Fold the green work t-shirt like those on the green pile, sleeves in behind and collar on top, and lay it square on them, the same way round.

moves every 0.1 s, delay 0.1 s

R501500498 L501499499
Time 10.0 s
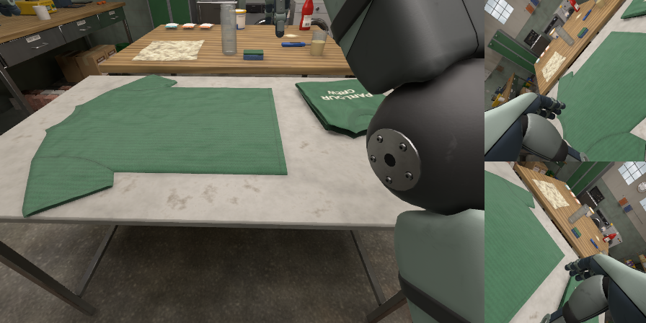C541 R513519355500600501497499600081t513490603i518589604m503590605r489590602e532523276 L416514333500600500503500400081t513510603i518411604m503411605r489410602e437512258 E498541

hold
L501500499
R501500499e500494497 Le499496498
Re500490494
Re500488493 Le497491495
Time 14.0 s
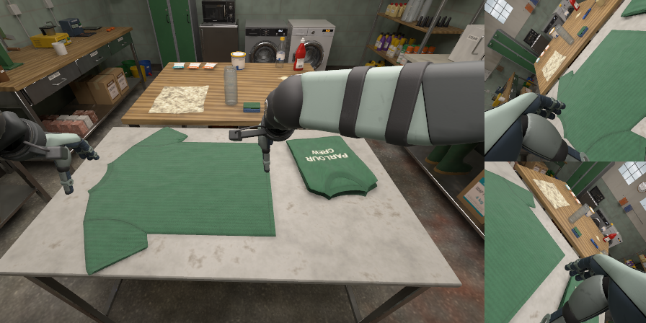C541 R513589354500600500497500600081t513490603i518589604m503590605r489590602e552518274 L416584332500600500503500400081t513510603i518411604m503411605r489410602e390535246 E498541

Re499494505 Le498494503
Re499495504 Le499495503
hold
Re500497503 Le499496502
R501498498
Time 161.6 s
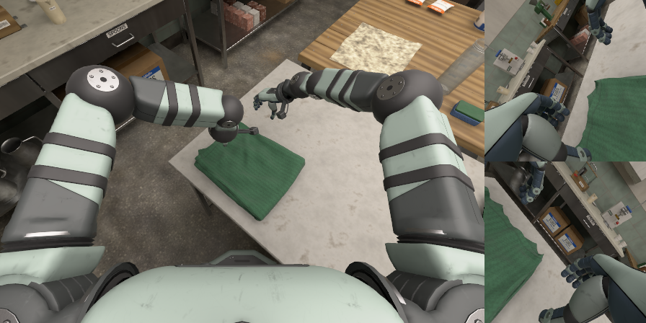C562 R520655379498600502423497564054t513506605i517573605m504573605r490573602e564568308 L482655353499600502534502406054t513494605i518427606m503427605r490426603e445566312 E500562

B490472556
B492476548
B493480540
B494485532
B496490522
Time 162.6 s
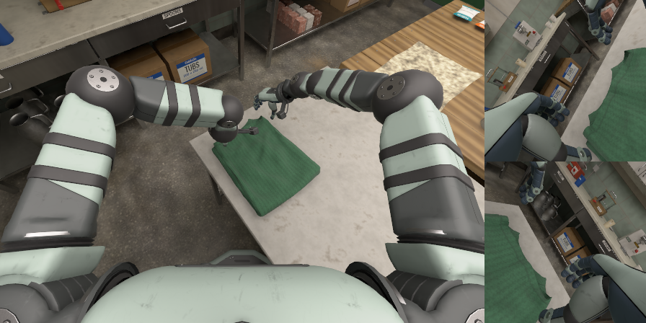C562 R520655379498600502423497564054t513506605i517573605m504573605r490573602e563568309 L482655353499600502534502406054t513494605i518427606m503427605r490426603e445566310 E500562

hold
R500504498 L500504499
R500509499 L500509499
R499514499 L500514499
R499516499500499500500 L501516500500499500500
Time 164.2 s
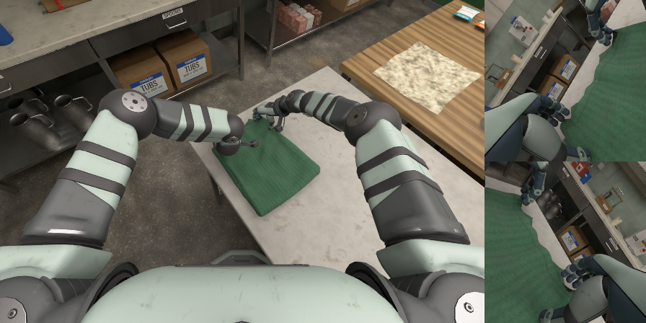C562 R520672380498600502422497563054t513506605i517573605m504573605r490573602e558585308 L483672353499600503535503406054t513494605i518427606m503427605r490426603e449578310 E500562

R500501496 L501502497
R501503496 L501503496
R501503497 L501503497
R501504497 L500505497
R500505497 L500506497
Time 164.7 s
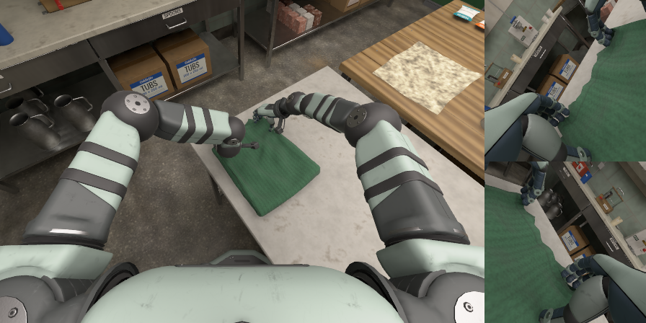C562 R520673379498600502422497563054t513506605i517573605m504573605r490573602e559585308 L483673353499600503535503406054t513494605i518427606m503427605r490426603e450579310 E500562

R500506497 L500506498
R500506497 L500506499
R500506498 L500507499
R499506498 L499507499
R499505498 L499506499
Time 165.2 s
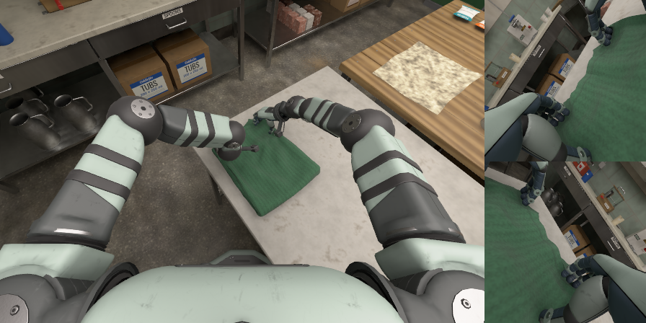C562 R520677379498600502422497563054t513506605i517573605m504573605r490573602e558589308 L483677352499600503535503406054t513494605i518427606m503427605r490426603e451582309 E500562

R500505497 L500505499
R500505497 L500504499
hold
Rm499500501
Li500500499
Rt500502500i500498500m500498501r500499500 Lt501499500m500502500r500501500
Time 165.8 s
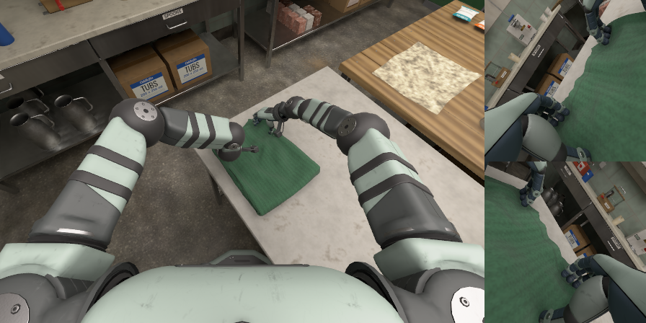C562 R520678380498600502422497563055t512505605i517573605m504573605r490573602e557591308 L484679353499600503535503406054t512494605i518427606m503427605r490426603e452583310 E500562

R501504497t500505500i500495500m500495500r500495500 L500503498t501496500i500503500m500505500r500504500
R502504496m500495500 L500503497i500506500
R503503496i500495500m500495500r500495500 L501502496t501495500m500505500r500504500
R502503496t500505500i500495500m500495500r500495500 Lt501495500i500505500m500505500r500505500
R502503496t500505500i500495500m500495500r500495500 L500503497t500495500i500505500m500505500r500505500
R502503496i500495500m500495500r500495500 L500503496i500505500m500505500r500505500
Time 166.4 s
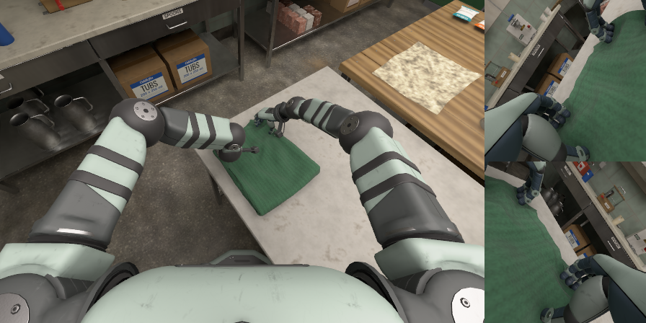C562 R521678379498600502422497563046t512508604i517567605m503568606r490567602e558590308 L484679352499600502535503406046t512491604i518432605m504433605r490432603e452583310 E500562

R502503496t500505500i500495500m500495500r500495500 L501502496t501495500i500505500m500505500r500506500
R503503496t501505500i500495500m500494500r500494500 L501503496t501495500i500505500m500505500r500506500
R503503496t501505500i500495500m500494500r500494500 L500503496t501495500i500505500m500505500r500506500
R503503496t501505500i500495500m500494500r500494500 L500503496t501495500i500505500m500506500r500506500
Rt500505500i500494500m500494499r500494500 L500503496t501495500i500505500m500506500r500506500
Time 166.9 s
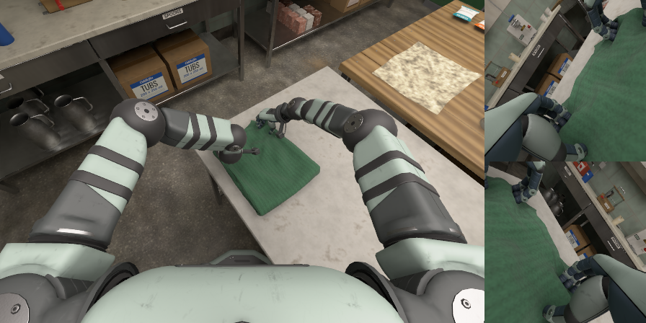C562 R522678378498600502422497563035t512512604i517559605m503562606r490559603e559589308 L484679351499600503535503406035t512487604i518439605m503439606r490440603e452583310 E500562

R503503496t500505500i500494500m500494499r500494499 L501503496i500505500m500506499r500506499
R503503496t500505500i500494500m500494500r500494499 L501503496t500495500i500505500m500506499r500506499
R503503496t501506500i500493500m500495500r500494500 Lt500495500i500505500m500506499r500506500
R503503496t500506500i500493500m500495500r500495500 L500503496t501495500i500506500m500506500
R503504495t500506500i500492499m500494499r500495500 L500503495t501495500i500506500m500505500r500505500
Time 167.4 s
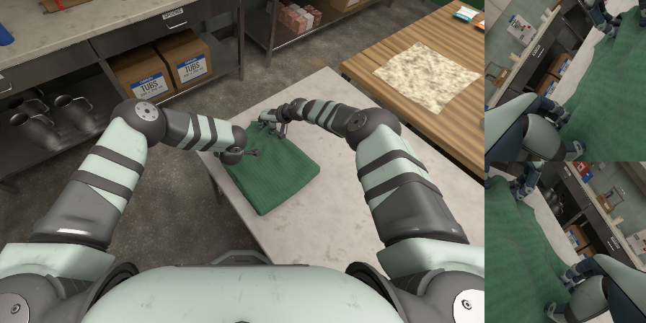C562 R523677378498600502422497563025t512516605i517552606m503555606r490551602e560588308 L485679350499600503535503406025t512483604i518445606m503445605r490449602e452583310 E500562

R503504495t500507500i500491499m500494500r500494499 Lt501494500i500507499m500505500r500506500
R503504496t500507500i500492499m500494500r500494499 L501503496t500494500i500508499m500506499r500506500
Rt500508500i500492499m500494500r500494499 Lt500494500i500508499m500506499r500506499
Rt500503499i500492497m500493499r500494500 Lt500493499i500508499m500507499r500507499
Ri500496499m501493499r500494500 Lt500498499i500505499r500506499
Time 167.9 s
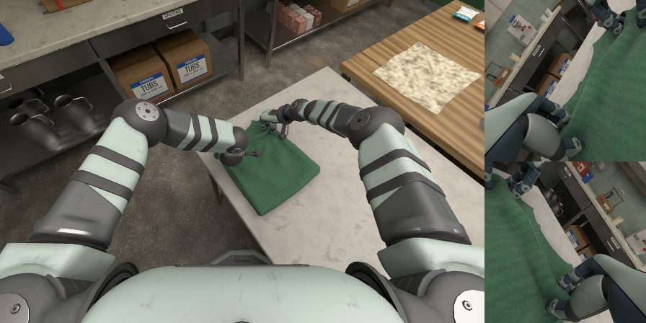C562 R523677377498600502422497563015t512520605i518545606m503549606r489545603e561587308 L485678349499600503535503406017t512480605i518450606m503451606r489456603e453583310 E500562

Ri500499500m501493499r500494499 Li499502499m500506500
Rt500507499i500499500m501498499 Lm500506499
Rt501522495i499491496m500494497 Lm500507499
Rt503536486i498483491m501490494 Lt502483496i499510497m501505497
Rt505543478i498477487m501487493 Lt503468488i499518492m501509494
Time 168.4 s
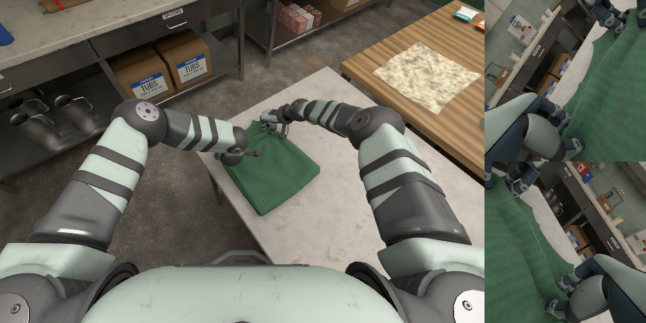C562 R523677377498600502422497563011t513520605i518542605m503545606r489540603e561587308 L485678349499600503535503406014t512481604i517453606m503455607r489461602e453583310 E500562

Rr502493496 Lt505459480i499523488m502512492
R502504497t505540479 Li499522488m501512493
Rt505541478i498477487m502488494r502493497
Ri498476486 Lt505462480i498524488m503512494
Rt506542478m502488494 Lm501514493
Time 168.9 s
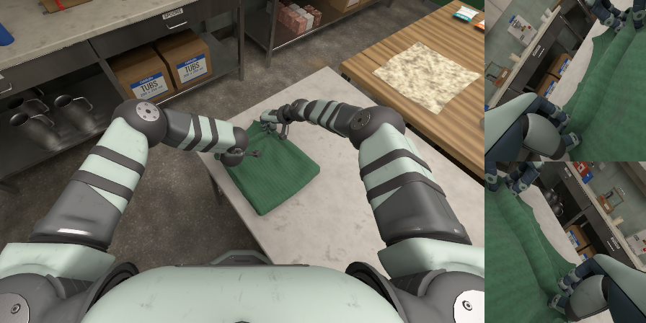C562 R523677377498600502422497563005t513524604i517542605m502542604r489538602e561587309 L485679349499600503535503406005t513474604i517456605m504457605r489460603e453583310 E500562

Ri497475485 Lt505462479i498525487
Rt505542477m501487493 Lt505461478i497525486m501515492
Rm501487493 Li497525486
Rt505542477 Lt505460478m501515492
hold
Lm501515492
Li497525486m501516492
Lt505459477
Li496525485
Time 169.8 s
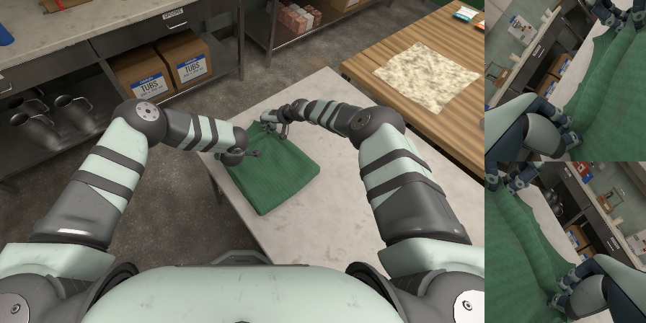C562 R523677377498600502422497563004t513524605i518541605m503541605r489538602e561587309 L485678349499600503535503406004t513475604i518458605m503458606r489460603e453583310 E500562

Lt505458477
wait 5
Lt505457476
hold
R502503497 L499502497
R502500497 L499499497
R502496497 L500495497
R502492497500501500500 L500491498e498498500
R501488497 L500487498e496495501
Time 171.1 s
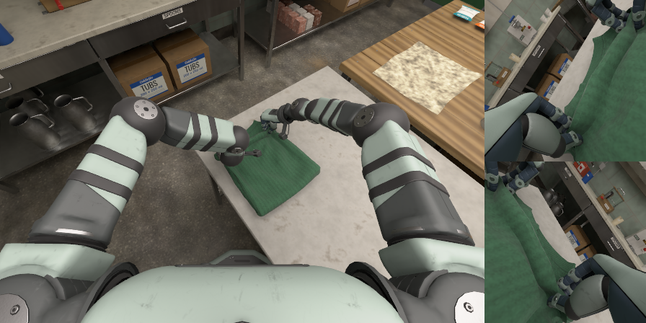C562 R524676376498600502422497563004t513524605i518541605m503541605r489537602e562585308 L485677348499600503535503406003t513475605i518459605m503459607r489461602e452582309 E500562

R501485497 L500485497e496493501
R501484498 L500484497
R500484498 L500484498
R499485498 L500485498500499501500
R500485498501500500500 L499485498
